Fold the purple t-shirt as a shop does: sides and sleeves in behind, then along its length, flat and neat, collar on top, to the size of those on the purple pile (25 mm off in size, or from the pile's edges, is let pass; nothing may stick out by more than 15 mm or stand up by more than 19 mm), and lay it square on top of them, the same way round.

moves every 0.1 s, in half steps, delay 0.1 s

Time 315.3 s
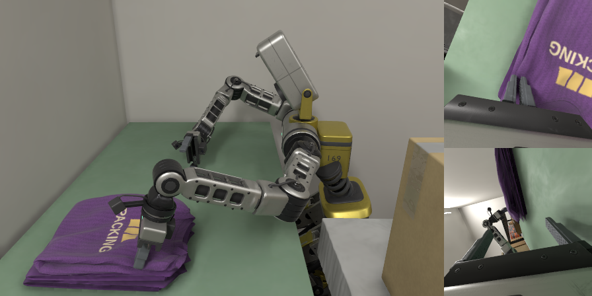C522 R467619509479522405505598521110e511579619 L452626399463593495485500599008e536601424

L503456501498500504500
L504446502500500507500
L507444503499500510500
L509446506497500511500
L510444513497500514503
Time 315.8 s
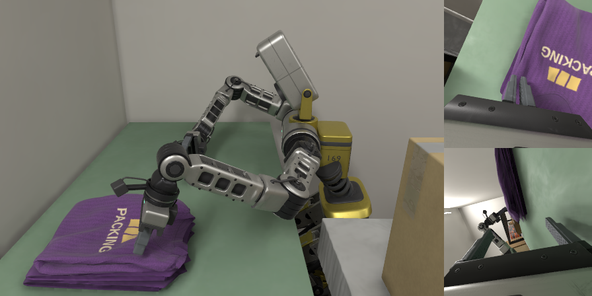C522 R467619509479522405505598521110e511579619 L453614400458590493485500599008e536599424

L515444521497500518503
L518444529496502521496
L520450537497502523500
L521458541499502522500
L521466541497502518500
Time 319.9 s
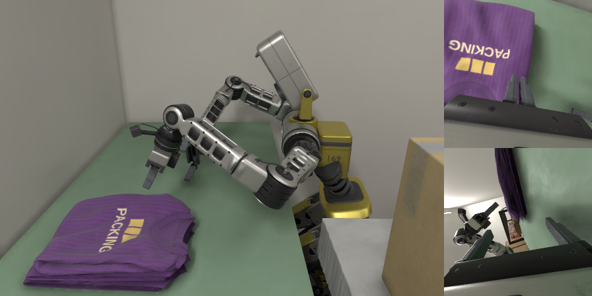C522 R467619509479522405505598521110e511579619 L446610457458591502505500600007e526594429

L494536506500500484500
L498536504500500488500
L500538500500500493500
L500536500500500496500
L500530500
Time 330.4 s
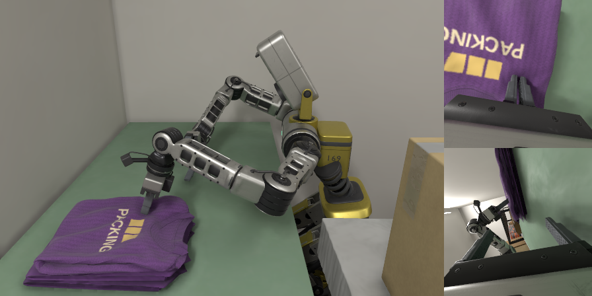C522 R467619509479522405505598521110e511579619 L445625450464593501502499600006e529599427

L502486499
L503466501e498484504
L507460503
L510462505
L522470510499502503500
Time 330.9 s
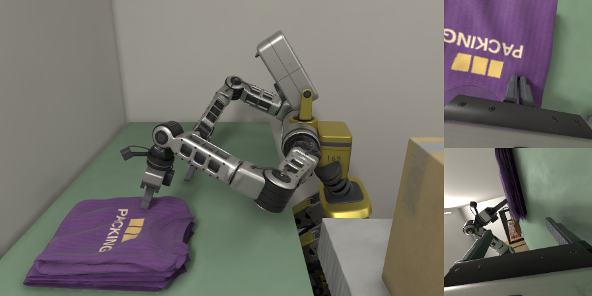C522 R467619509479522405505598521110e511579619 L446620450464593501502499600006e528597427

L534474514500502504500
L542488514500502504500
L543504516500504504500
L534516514
L525524510499502503500
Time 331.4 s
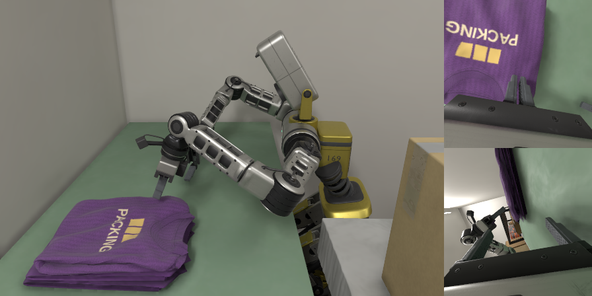C522 R467619509479522405505598521110e511579619 L455615453461592502504500600006e534599425

L513534506
L505540501
L502534499
L500524500
L501516502
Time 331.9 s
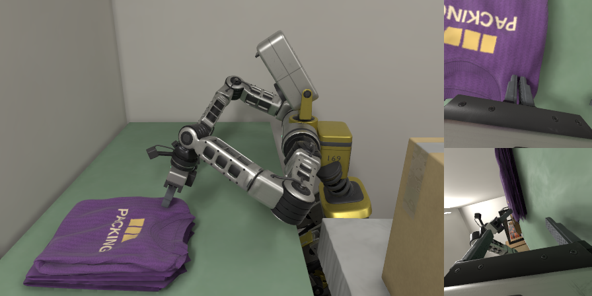C522 R467619509479522405505598521110e511579619 L458624455459591502505500600006e539603422

L500512500
hold
L500502500
L500486500
L500466500
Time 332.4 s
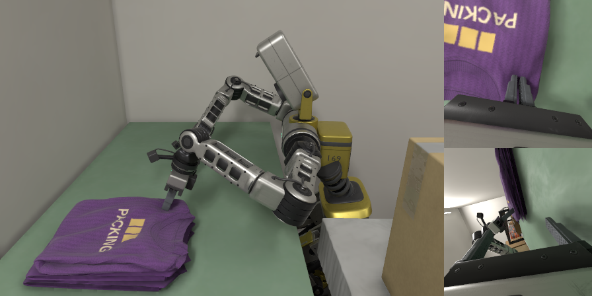C522 R467619509479522405505598521110e511579619 L458625455459591502505500600006e539603422

L500454500
L500450500502500503500
L501452495502500511500
L503454489500500519500
L506454487500500523500
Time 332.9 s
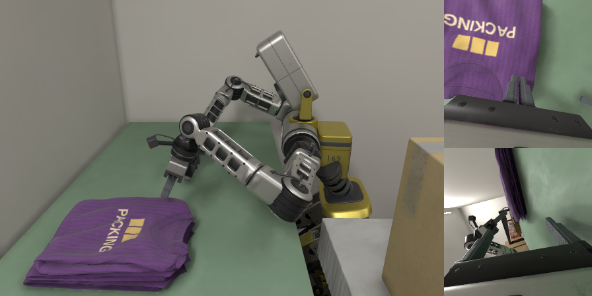C522 R467619509479522405505598521110e511579619 L459614454457590503505499600006e537601423

L507454489501500525500
L509454488501500525500
L512456488500500523500
L515458491501500521500
L516460492502500518500
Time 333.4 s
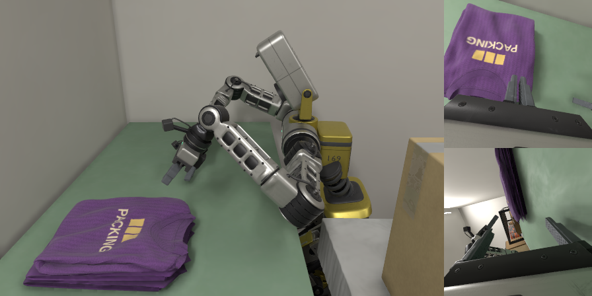C522 R467619509479522405505598521110e511579619 L461602451438578503505500600006e544604421

L516462492502500515500
L516466492501500513500
L511480495
L503494498499500503500
hold
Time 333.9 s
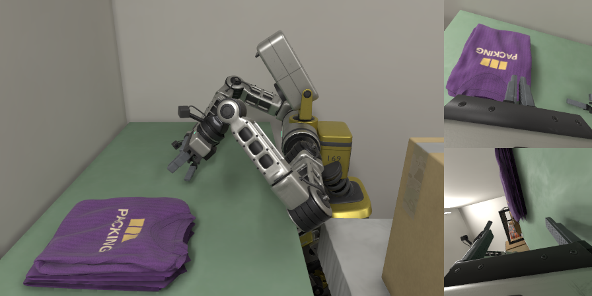C522 R467619509479522405505598521110e511579619 L465593449428569504505500600006e548606420

hold
L500496477500496500504
L498492450501494502504
L497488434501492502500
L497488429499492503497
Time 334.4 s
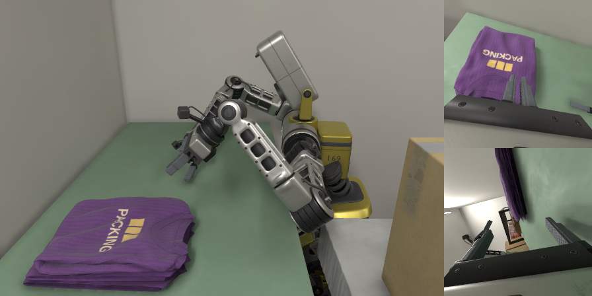C522 R467619509479522405505598521110e511579619 L465591440427568501501499600010e549607420

L497488427499492503500
L496488425499490503500
L498488431499490503500
L498490443499492503500
L498494466
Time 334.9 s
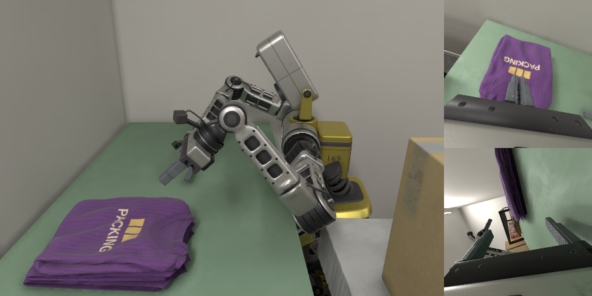C522 R467619509479522405505598521110e511579619 L464588423426567496494499600004e550607420

hold
L499498498
hold
hold
L487506494501498497500
L471512487501494495500
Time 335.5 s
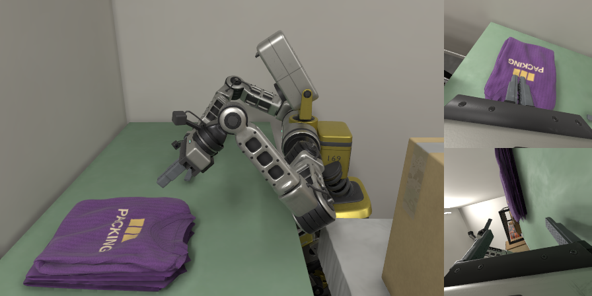C522 R467619509479522405505598521110e511579619 L463588420426567495493499600004e549607420

L461516482500494493500
L461518482500494493500
L460522480499492491500
L460524480501492490500
L460526480501492490500
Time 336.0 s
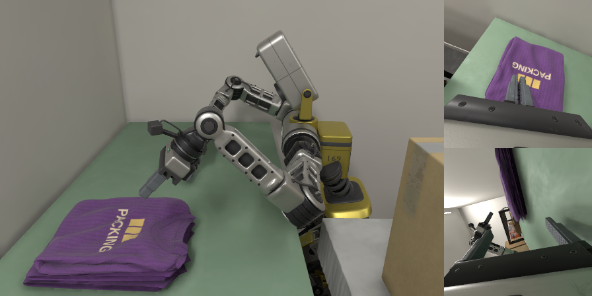C522 R467619509479522405505598521110e511579619 L453593415431572491487500599004e544603421

L461528482502494492504
L461532482502494492500
L461534482501494490500
L462536484501494490500
L463538485501492490500
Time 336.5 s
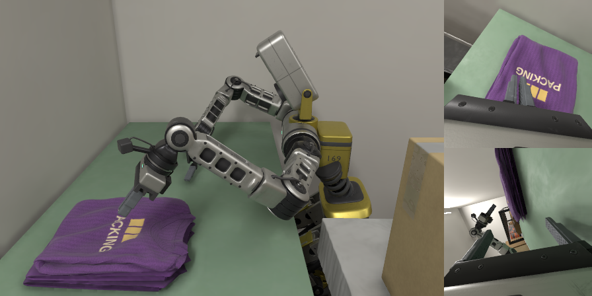C522 R467619509479522405505598521110e511579619 L442601410439578489481500598006e535600424

L465542484501492490500
L466544486502494492500
L472546489502496492500
L479546492502498492500
L488546496501498495500
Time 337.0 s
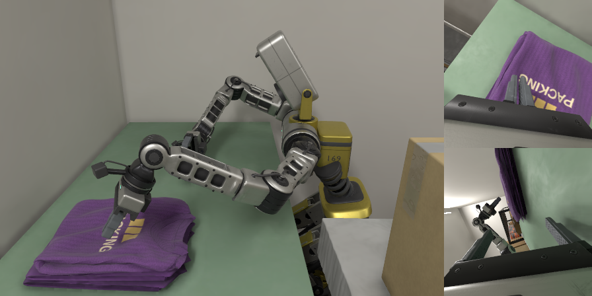C522 R467619509479522405505598521110e511579619 L433614406448584487476500597006e525599428

L493546497501498497500
L498544497501500497500
L497540499
L499528498
L501512495
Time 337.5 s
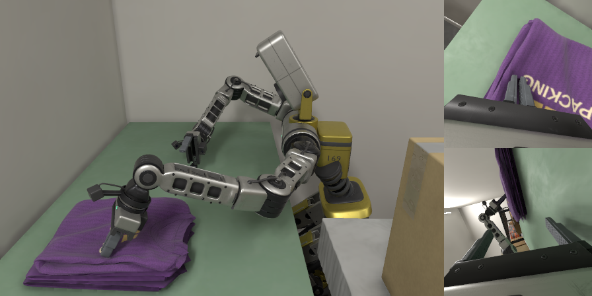C522 R467619509479522405505598521110e511579619 L432625406449585487475500597006e526602428

L500504493
L499502491
L498502489
L500500488
L500500488
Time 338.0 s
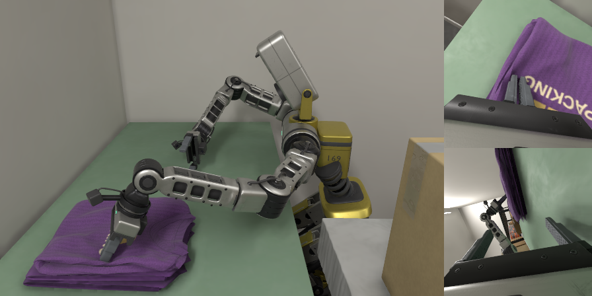C522 R467619509479522405505598521110e511579619 L432625404449585488476500597006e526602428

L500500488
L498502489
L499502491
hold
hold
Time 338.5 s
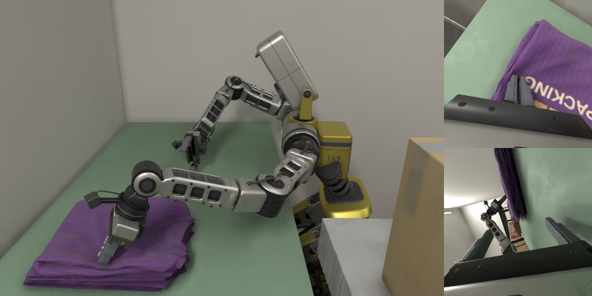C522 R467619509479522405505598521110e511579619 L432625401449585488476500597006e525601428

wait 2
L502478499
L502456499
L501446502499500503500
L505448504499500505500
L513446506498502508500
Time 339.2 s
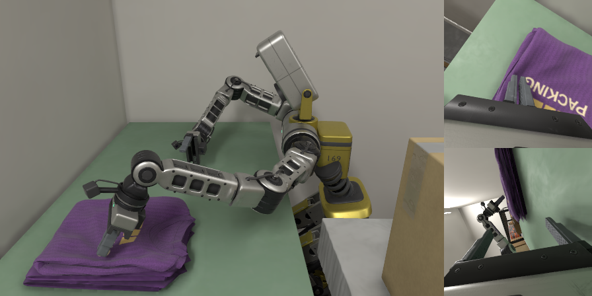C522 R467619509479522405505598521110e511579619 L432618401449585487475499597006e523599429

L524446509498504508500
L533448512496504509500
L540450515497506511504
L544452518498508513504
L548454520498508513504
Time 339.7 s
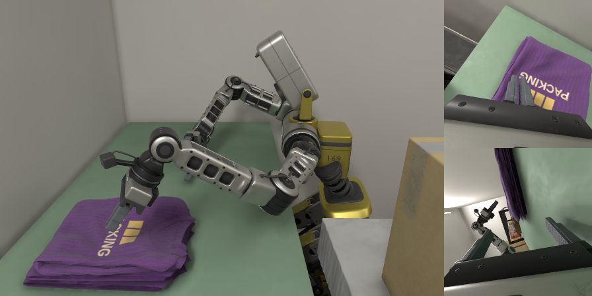C522 R467619509479522405505598521110e511579619 L439604404441580487479500598006e530599426

L546458521498508513497
L544460522497508511500
L544464522499508510500
L544466522499508510500
L542470523499508510500
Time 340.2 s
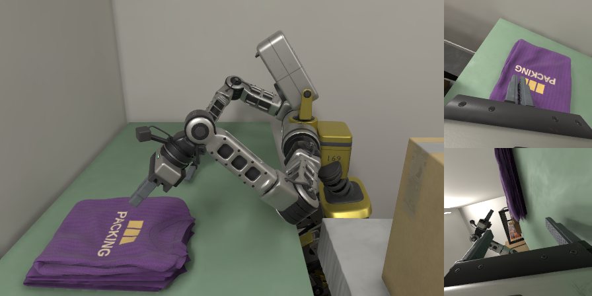C522 R467619509479522405505598521110e511579619 L453591410431572491486500599004e543603421

L541474524500508507500
L540478523500506507500
L534482521500506507500
L522490513
L508498505
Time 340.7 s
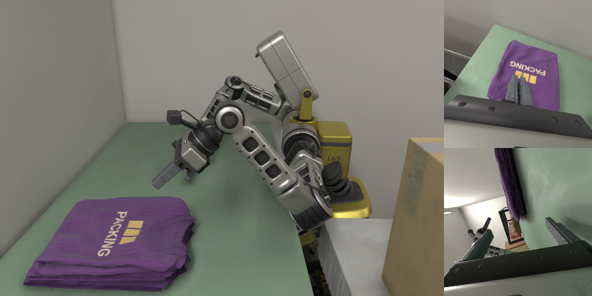C522 R467619509479522405505598521110e511579619 L463585416425566494492500600004e549606420

hold
hold
L494510490501500495500
L487522480501500490500
L484530474500498488500
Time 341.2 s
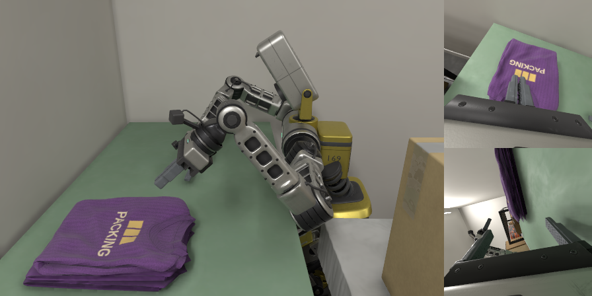C522 R467619509479522405505598521110e511579619 L463586415427568495493500600004e549605420

L484532474502498487500
L484536474501498486500
L484538474501496486504
L483540473501496483500
L482540474501496483500
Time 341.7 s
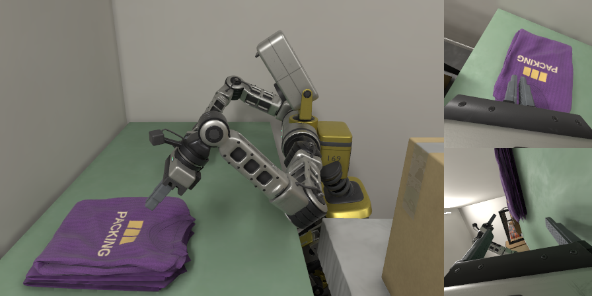C522 R467619509479522405505598521110e511579619 L458596408436577494490500600006e545604421

L483542475501496483500
L483542475503496482500
L483542475502496480500e472486512
L481542476502496480500e468480513
L483540480503496482500
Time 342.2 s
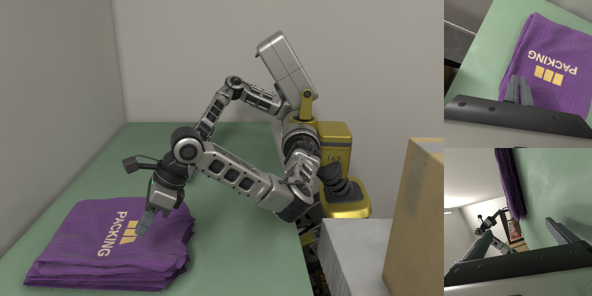C522 R467619509479522405505598521110e511579619 L453607401451587494487500599006e537601423

L485544483501496483500
L491546489501498486500
L494544494501500490500
L498542497501500495500
L501540497501500497500
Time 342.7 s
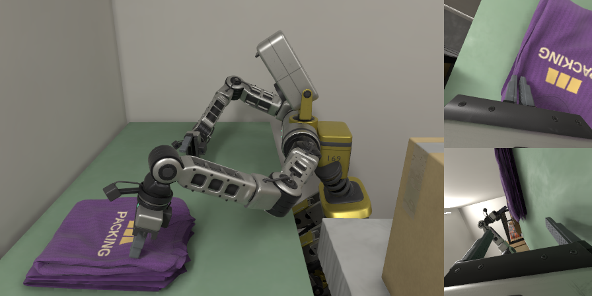C522 R467619509479522405505598521110e511579619 L451619398463593495485500599006e531599426

L502532499
L500524500
L500516500
L500512500
hold
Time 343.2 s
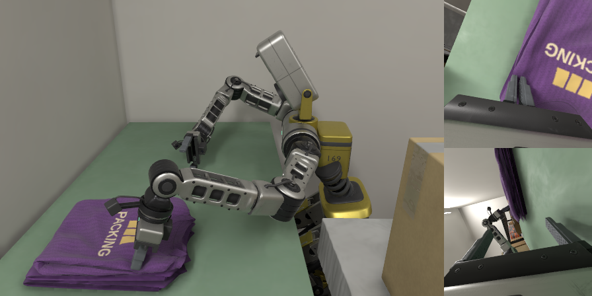C522 R467619509479522405505598521110e511579619 L451626398464593495485500599006e533602424

L500500500
L500482500500500500500
L500462500499500503500
L501448502500500507500
L504446502498500508504
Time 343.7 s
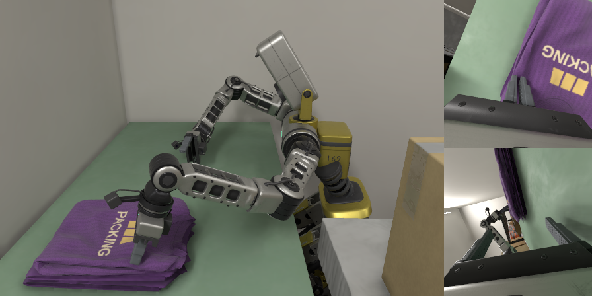C522 R467619509479522405505598521110e511579619 L451621398462593495485500599006e532601425

L508444509497500511500
L510444517498500515507
L515446524497502518500
L517448532498502520510
L521450539498502520500
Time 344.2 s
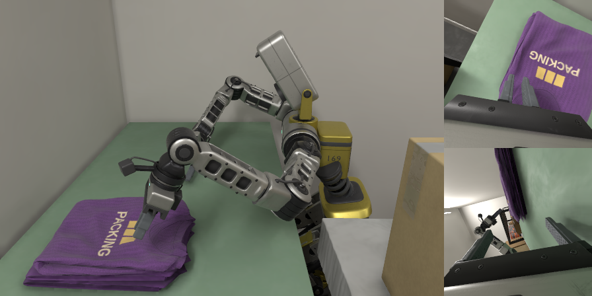C522 R467619509479522405505598521110e511579619 L454606402450586493486500599027e536600424

L522450543496504521509
L520454544498504520500
L520458544499504517512
L517462543498506515500
L515466544499506514511
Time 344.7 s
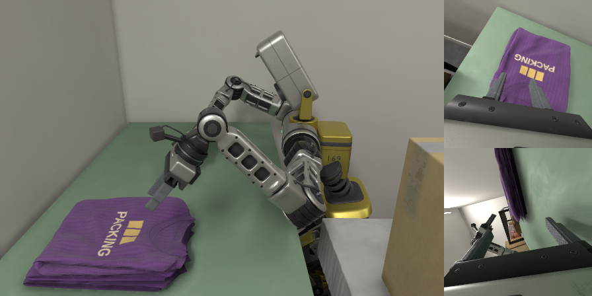C522 R467619509479522405505598521110e511579619 L460592415434575493490500599048e545604421

L515470547499506514500
L517472546500506512511
L514476543500506512500
L511480538501506509500
L507490524500504504500
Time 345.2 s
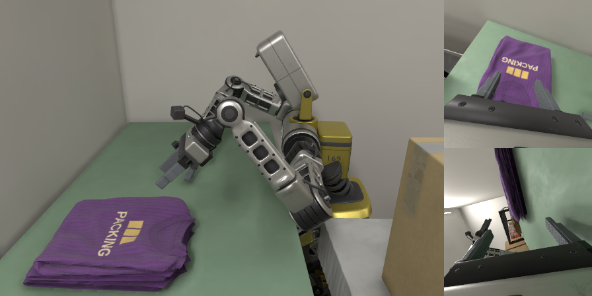C522 R467619509479522405505598521110e511579619 L463586426426567496494500600070e548605420

hold
hold
L500500500500500500500
L500500504500500500507
L500500523500502500500
L501500544500506500508
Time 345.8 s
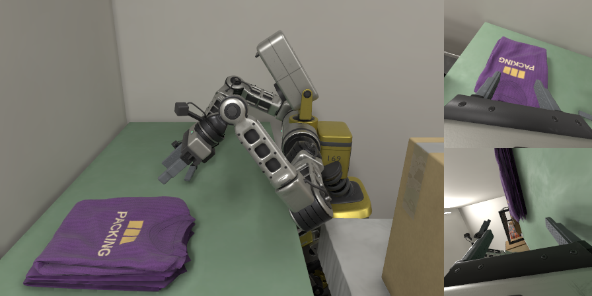C522 R467619509479522405505598521110e511579619 L464585428425566497495500600078e548605420

L503500562500508500500
L504500568500508500509
L503500571500508500500
L503500573500510500509
L503500573500510500500
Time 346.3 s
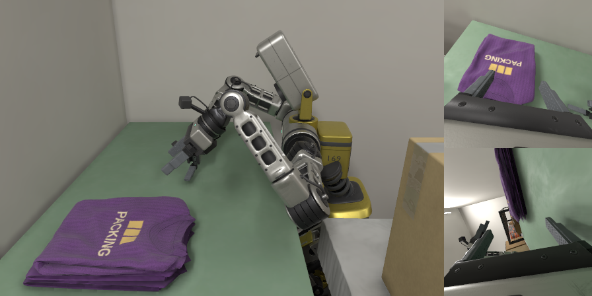C522 R467619509479522405505598521110e511579619 L465585444425566501502500600095e546604421

L503500571500508500507
L504500563500508500500
L503500555500508500500
L501500532
hold
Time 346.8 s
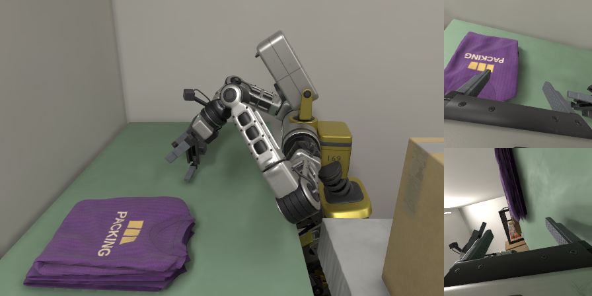C522 R467619509479522405505598521110e511579619 L466585463425566507510500600110e540601422

hold
hold
hold
L488510500500500496488
L476518498499498491474
L470524497500496488500
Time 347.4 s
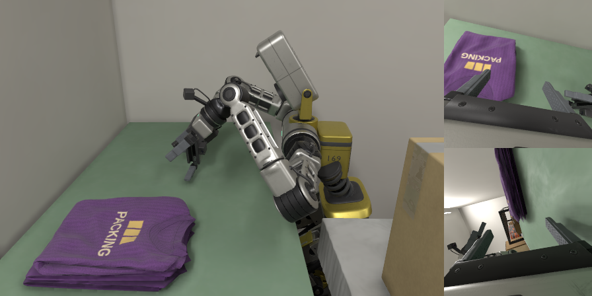C522 R467619509479522405505598521110e511579619 L465586463426567507510500600100e540601422

L470526497499496487486
L468528498499496487500
L468530498499496487485
L468532498500498484500
L468534498500498484486
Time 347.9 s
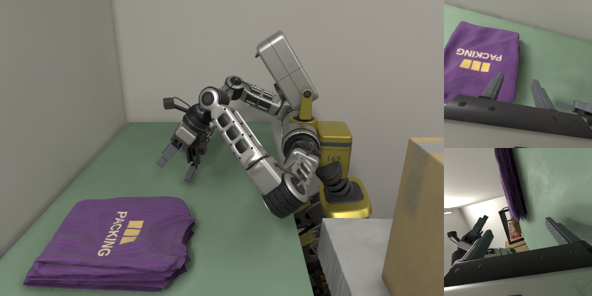C522 R467619509479522405505598521110e511579619 L457593462435576504506500600055e533599425

L470536497500498484500
L472536496500498484487
L470538497498500482500
L470540497497500480487
L472540496499500479500
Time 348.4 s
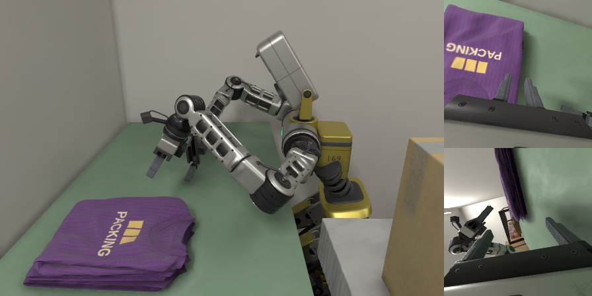C522 R467619509479522405505598521110e511579619 L447604462449586503505500600016e524598429

L475540497500500481494
L479542496500500484500
L485542498498500485500
L490540499497500488500
L494540501499500491500
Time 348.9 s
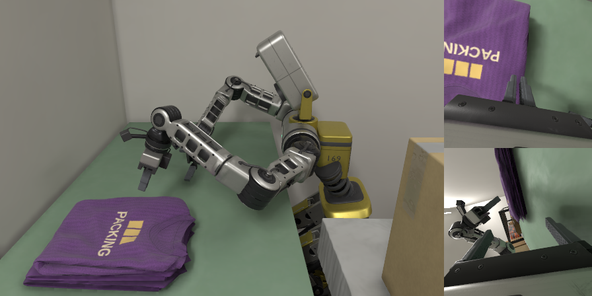C522 R467619509479522405505598521110e511579619 L442614461463593502505499600008e519598432

L497538499501500495500
L499538498500500496500
L499530498
L501522497499500498497
L501516497
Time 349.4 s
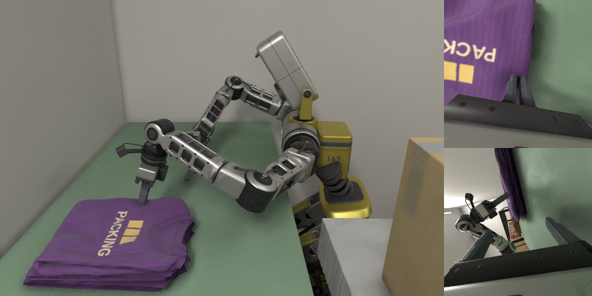C522 R467619509479522405505598521110e511579619 L441624461469595502505500600008e518601432

L499512498500500500508
hold
hold
L501504497
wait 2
L499500498
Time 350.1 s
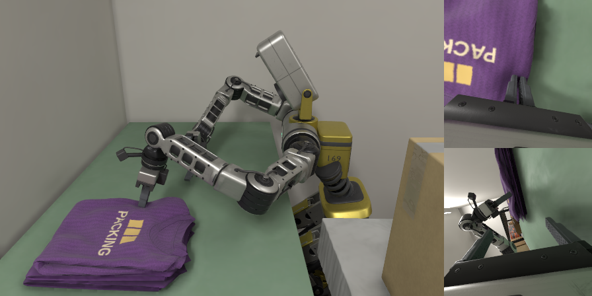C522 R467619509479522405505598521110e511579619 L441626460469595502505500600006e519601432

L499486498
L499468498501500502500e499482503
L500456500500500504500e499482503
L502450499501500509500
L510454496500500516500
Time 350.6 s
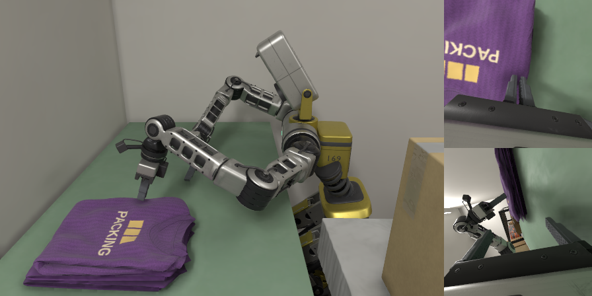C522 R467619509479522405505598521110e511579619 L441619460467594502505500600007e519599432

L521458492502500522500
L529460489502500527500
L531464486502500529500
L531466486501500528500
L532470487500500523500
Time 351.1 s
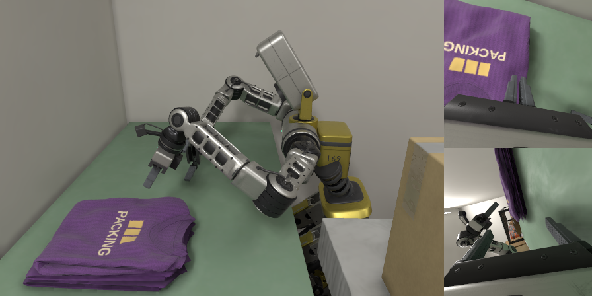C522 R467619509479522405505598521110e511579619 L448608457446584503505500600007e529600427

L530476488503500520500
L528480488502500518500
L516488492
hold
hold
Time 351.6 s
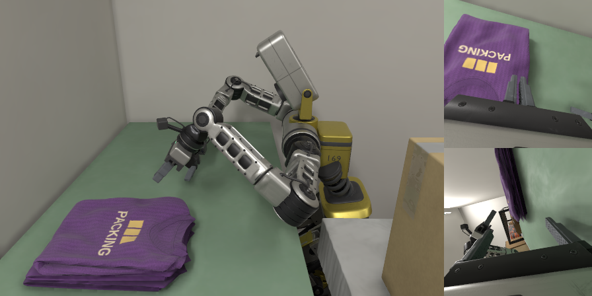C522 R467619509479522405505598521110e511579619 L454603455434575503505500600007e540603422

hold
L504506502500500493500
L507512507500500484500
L508514509499500479500
L510514508499500479500
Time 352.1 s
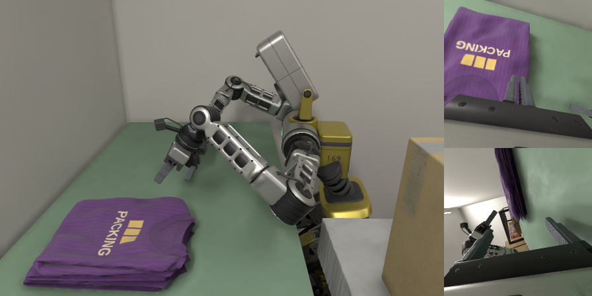C522 R467619509479522405505598521110e511579619 L455604456440580503505500600007e538602423

L513522511499500475500
L513530513498500471500
L513538513498500473500
L510540508499500479500
L506540506499500487500
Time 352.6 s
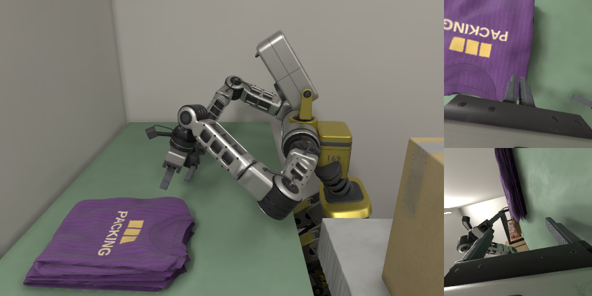C522 R467619509479522405505598521110e511579619 L458612459460592502505500600007e531601425

L504542502
L503544501
L500546500502500499500
L498536497
L499524494
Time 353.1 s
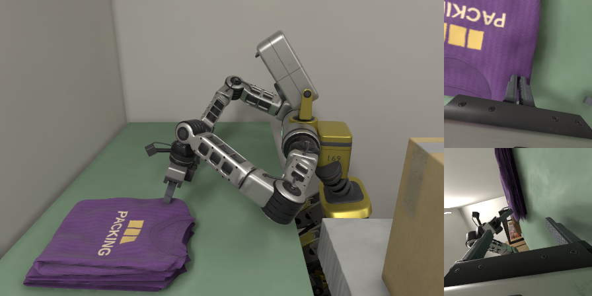C522 R467619509479522405505598521110e511579619 L459624459464593502505499600007e534604424

L500514493
L500510496
L501508497
hold
hold
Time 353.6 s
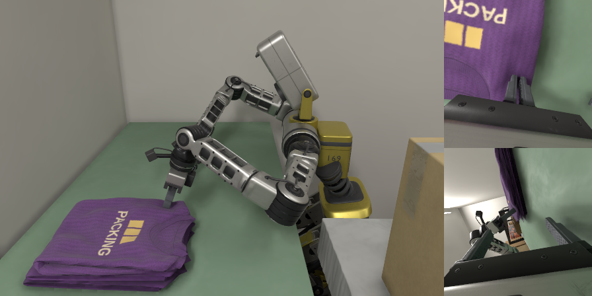C522 R467619509479521405505598521110e511579619 L459626458464593503505499600006e535604424

L499502498
L498484497
L498464497
L495456499
L489460497
L474468492499498498500
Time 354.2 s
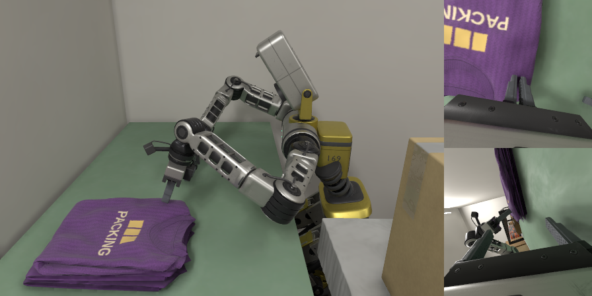C522 R467619509479522405505598521110e511579619 L458620458464593502505499600007e533603425

L462474488e468478517
L453482484499498498500e465480519
L451488481501498497500
L449504482500498496500
L450512484498498497500
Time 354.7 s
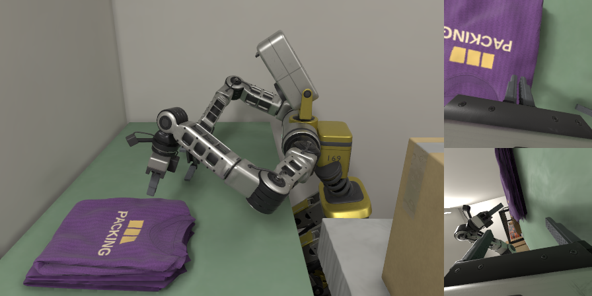C522 R467619509479522405505598521110e511579619 L447614454467594502503499600007e521598431

L456520485499498498500
L467526488499498498500
L481534493500498500500
L492540498
L499536498
